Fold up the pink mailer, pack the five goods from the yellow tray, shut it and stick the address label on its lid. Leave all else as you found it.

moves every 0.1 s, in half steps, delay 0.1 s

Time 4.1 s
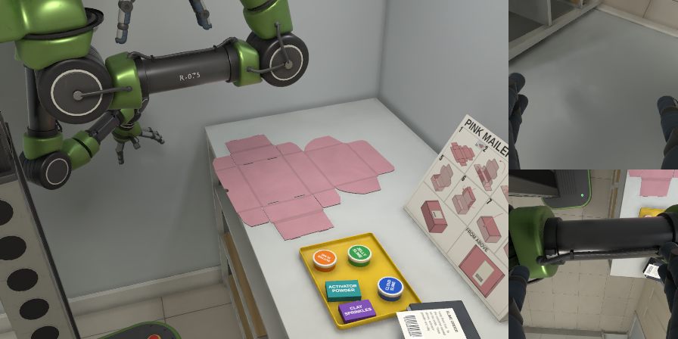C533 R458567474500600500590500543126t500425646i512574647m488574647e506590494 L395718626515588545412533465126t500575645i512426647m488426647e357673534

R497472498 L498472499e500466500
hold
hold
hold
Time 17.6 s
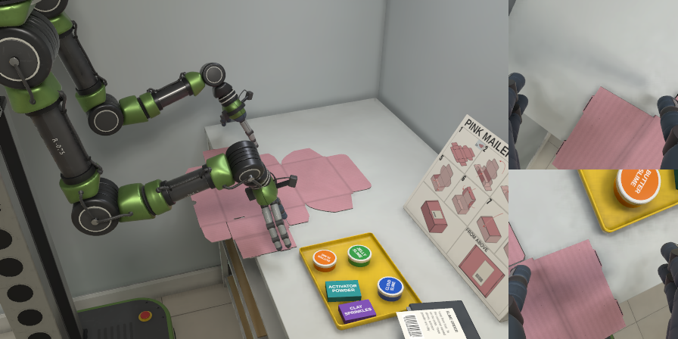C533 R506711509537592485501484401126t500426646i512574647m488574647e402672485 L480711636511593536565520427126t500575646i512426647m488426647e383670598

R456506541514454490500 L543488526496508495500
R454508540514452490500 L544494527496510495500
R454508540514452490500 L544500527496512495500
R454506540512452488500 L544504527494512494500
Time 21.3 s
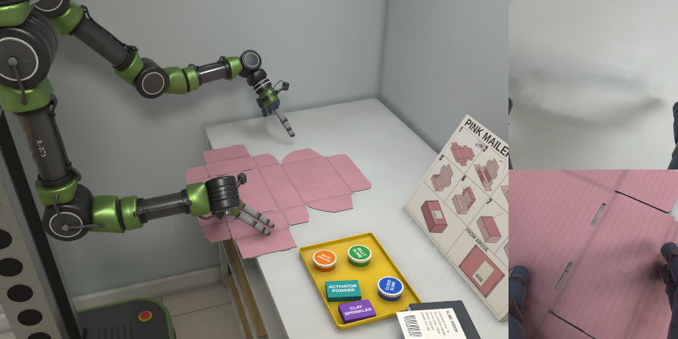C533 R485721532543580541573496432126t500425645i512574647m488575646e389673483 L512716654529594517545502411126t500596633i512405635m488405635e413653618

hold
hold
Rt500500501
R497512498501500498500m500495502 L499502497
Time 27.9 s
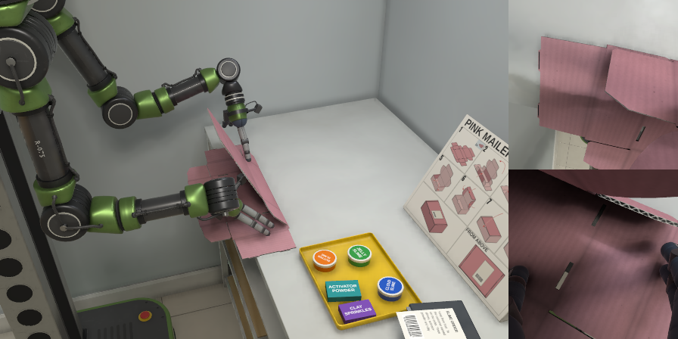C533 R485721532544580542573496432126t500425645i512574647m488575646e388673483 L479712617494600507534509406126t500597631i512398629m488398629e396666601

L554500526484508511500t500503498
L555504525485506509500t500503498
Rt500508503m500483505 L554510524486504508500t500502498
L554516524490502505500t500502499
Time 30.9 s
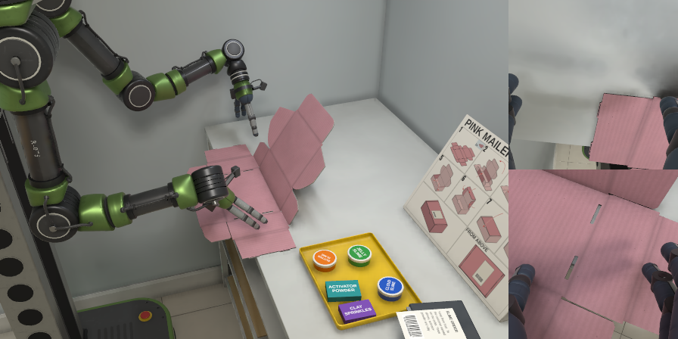C533 R480714530549580533563493423125t500428646i512574647m488565650e379672481 L481705643514599502533497406126t500574645i512425646m488425646e396664612

R455490477499534494500 L426452391512506472500t500495500i500504501m500504501
R454492479499536494500 L447476369510508480500t500496501i500503501m500503501
R454494479499536494500 L477500359507508488500t500486504i500510503m500510503
R454494479497536493500 L504520357506508494500t500497501i500503501m500503501
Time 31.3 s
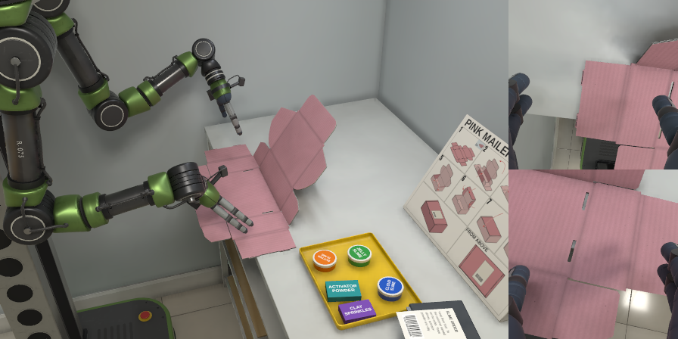C533 R472712526557579521546490412126t500425646i512574647m488573646e367670477 L472699623527596508529500404112t500564648i512435648m488435648e380671599

R454494479497536493500 L526532359504508498500t500489502i500508502m500508502
R454494479497536493500 L540542363504506498500t500506497i500496498m500496498
R452492480499536494500 L547548367503506499500t500499500i500502500m500502500
R452492480499534494500 L546552376503504499500t500507497i500495498m500495498
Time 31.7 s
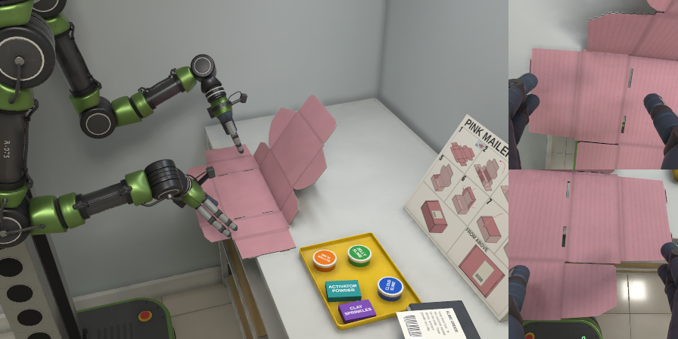C533 R467711523562578509530488405126t500425646i512574647m488573646e357666470 L477705604528596509526502404112t500565647i512435648m488435648e377672594

R447496479499534494500 L538562401503504499500
R443500479498534492500 L527574430
R434508481499532490500 L515576460
R426514483500528488500 L505572480t500501500
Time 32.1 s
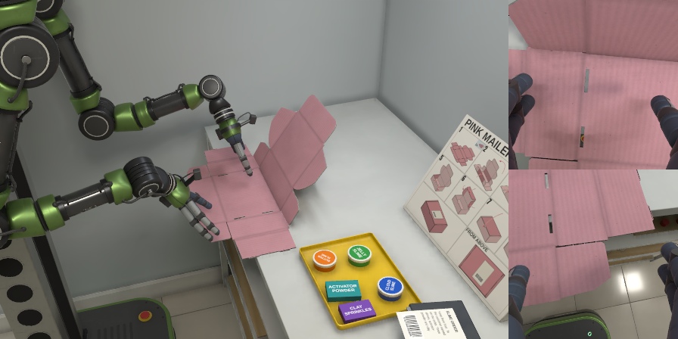C533 R458711519565576496511486402126t500425646i512574647m488573646e351661459 L483715591527596511525504403119t500568645i512433647m488433647e378672592

R419524487503520488500 L500560493
R416530491504512486500 L497548498
R438526494 L498530499
R463516499 L497526501
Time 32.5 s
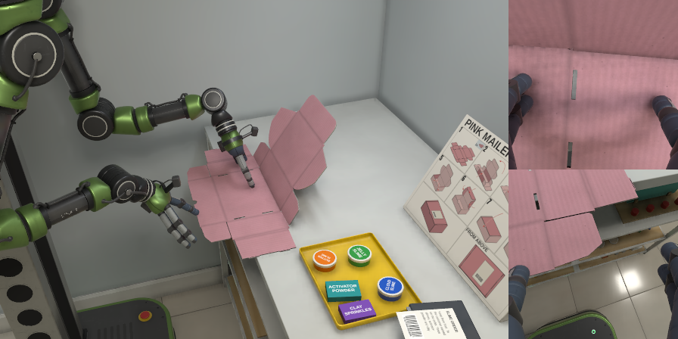C533 R445715517570571491501487401126t500425646i512574647m488573646e354655440 L483721590529595510525503403120t500569645i512432647m488431646e378671592

hold
L496526502m500502501
Lm500503501
R502502501500500500500
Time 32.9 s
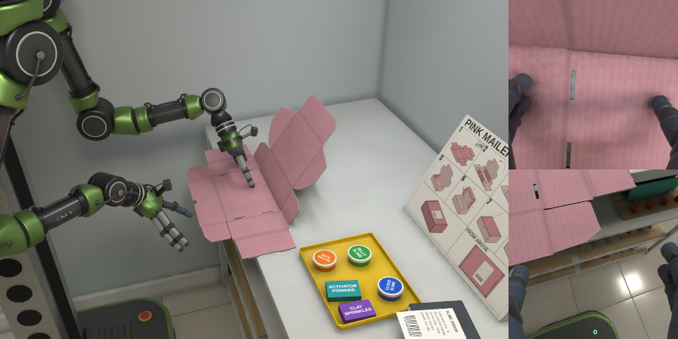C533 R444716517570571492501487401126t500425646i512574647m488573646e356654438 L483721590529595510525502403120t500568645i512432647m488430646e378671592

hold
Lt500501501m500504502
R502504501
R502518501
R503536502 Lt500502500m500504502
R505550503 Lm500505502
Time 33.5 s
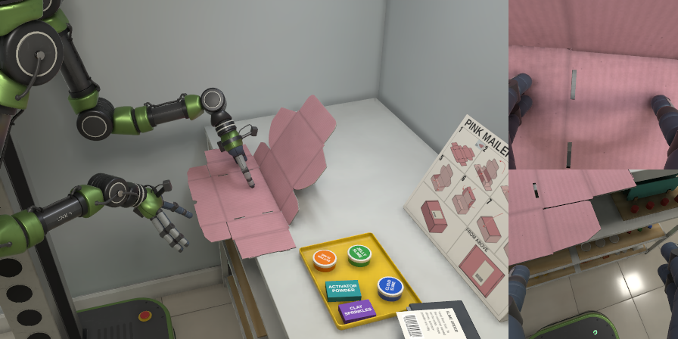C533 R444718517570571492501487401126t500425646i512574647m488573646e356654438 L483721590529595509524502403120t500569646i512432647m488431646e378672592

R510552504 Lt500502499
R525528509 Lm500505502
R542494512499500502500
R548458513500500504500
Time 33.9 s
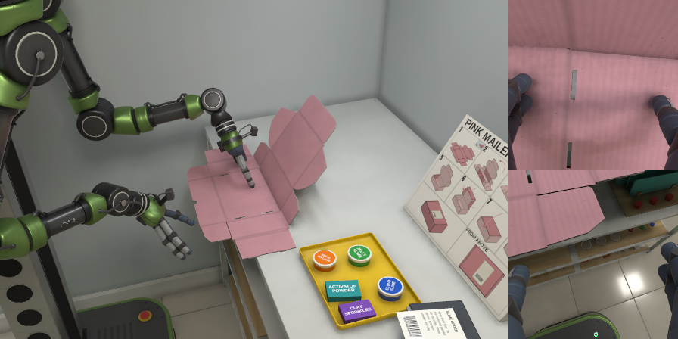C533 R446724517570571491501487401126t500425646i512574647m488573646e356657442 L483721590529595510525503403120t500569646i512432647m488431646e378672592

R547432515499500506500
R552420515498500511500 Lm500506503
R563418520498500515500
R575426523496502521500t500497499
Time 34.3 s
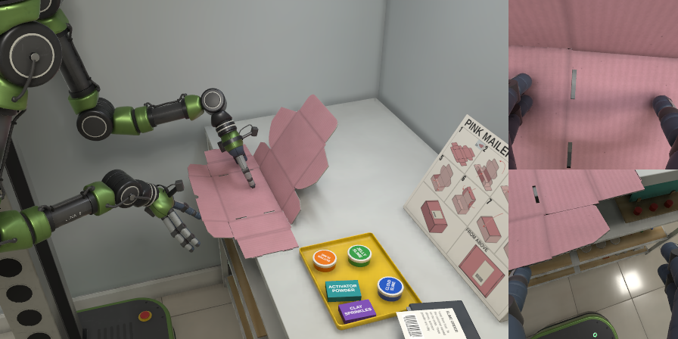C533 R453715519567574491502486401126t500427646i512574647m488573646e353660451 L483721590529595511526503403121t500570645i512432647m488431647e378672591

R586440525494502525500t500497499 Lm500507502
R592458526493502526500t500497499
R596474527493502526500 Lt500499500
R597494525493502526500t500498499
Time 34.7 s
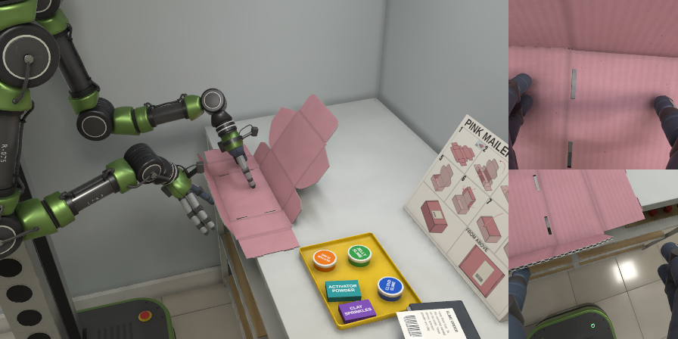C533 R466706523556582489505483402126t500425646i512574647m488573646e364668467 L483721590529595511526503403122t500571645i512432647m488431647e378672591

R591510523493504526500 Lm500507502
R577522519493504524500 Lt500498501
R561524516495504520500
R540518511 Lt500497501
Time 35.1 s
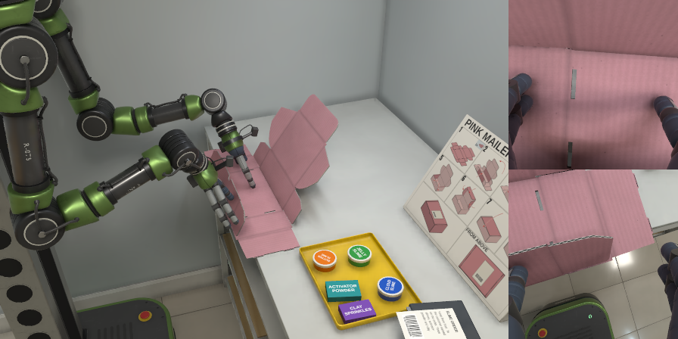C533 R478708526544588485507480402126t500423645i512574647m488573646e380672478 L483721590529595511526503403122t500571645i512432647m488431646e378672591

Lm500508502
Rt500501500
R511506502 Lt500496502
hold
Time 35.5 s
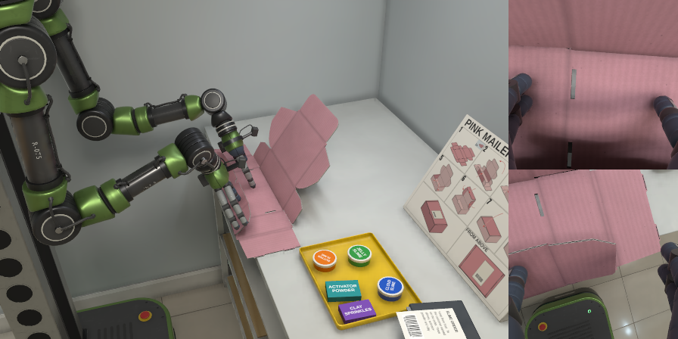C533 R479709526542590486509481402126t500423645i512574647m488573646e383672479 L483721590529595511526503404122t500571645i512432647m488431646e378672591

Rt500502501 Lm500509503
R508506502
Lt500495502
Lm500510503
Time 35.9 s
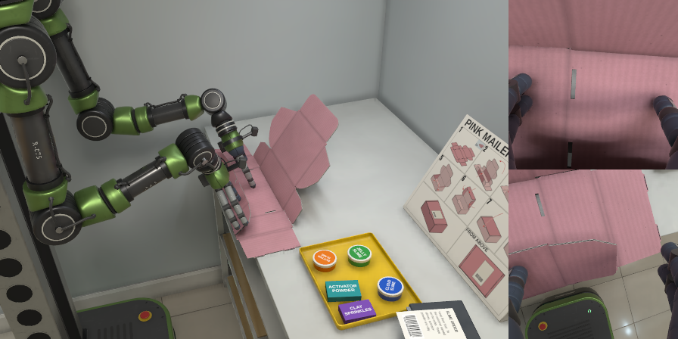C533 R480709526542590487509481402126t500424645i512574647m488573646e383673479 L483721590529595511526503403122t500570645i512432647m488431646e378672591

Rt500502501
hold
R504504500497506498500 Lt500495501
R494496494497506493500t500502501 Lt500494501m500511503
R480488487500506488500
R465482481501506484500t500503502 Lt500494502
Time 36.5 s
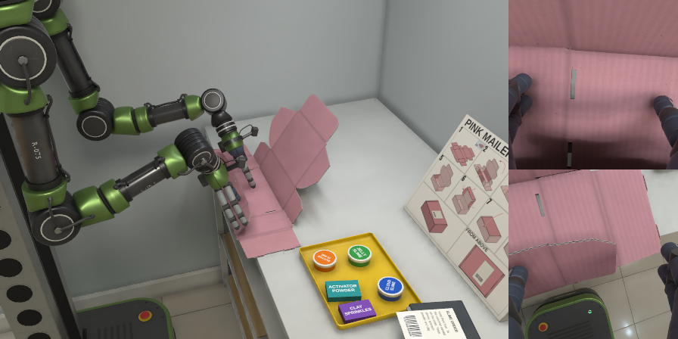C533 R479709526544589486508481402126t500424645i512574647m488573646e381672478 L484721590529595511526503404122t500570645i512432647m488431646e378672591

R455482477502504482500 Lm500512504
R450484474502502482500
R450490471503502483500 Lt500493503
R451496470503502483500
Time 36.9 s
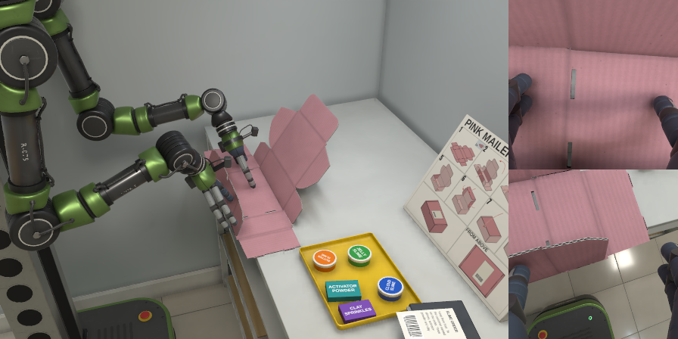C533 R472706522551585487505482402126t500426646i512574647m488573646e370670472 L483721590529595511526503403121t500570645i512432647m488431646e378672591

R451502470503502483500t500501500 Lm500513503
R451510470503502483500 Lt500493502
R452514471503500483500t500499499
R466514479t500498499 Lt500492502m500514504
